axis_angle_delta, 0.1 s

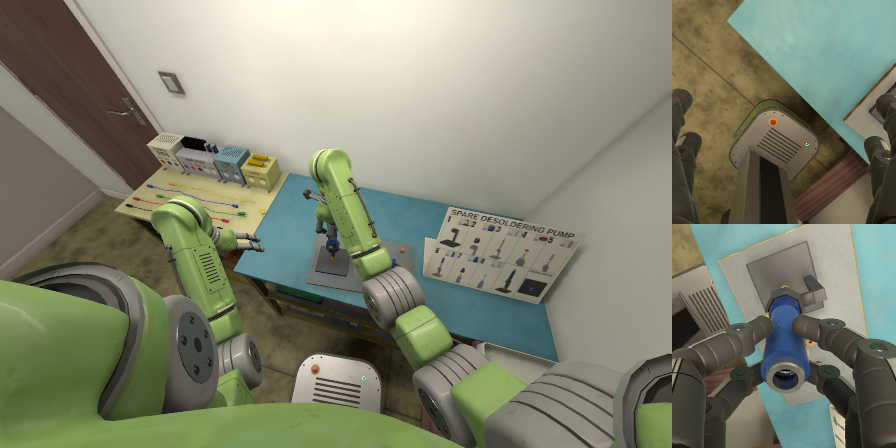R 497 85 253, 0 0 -100, 94 -33 0, 13, tips 19 -15 146, 18 14 146, -18 15 146, -18 -14 146. L 371 361 232, 18 -2 -98, 60 -79 13, 126, tips 18 74 147, 18 -74 147, -18 -74 147, -18 74 147. Base. Camera 104 13 847, 57 9 -82, 15 -99 0

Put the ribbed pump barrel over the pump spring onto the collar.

right position: 0.0 0.0 0.1; rotation: 0.16 -0.14 0.98 0.2; gripper: 2.7; thumb: 0.0 -0.6 0.1; index: 0.0 0.9 0.0; middle: 0.0 0.8 0.1; ring: 0.0 -0.8 0.1
left position: 0.0 0.0 0.0; rotation: 0.63 -0.78 -0.04 0.1
base: 0.0 0.0 0.0
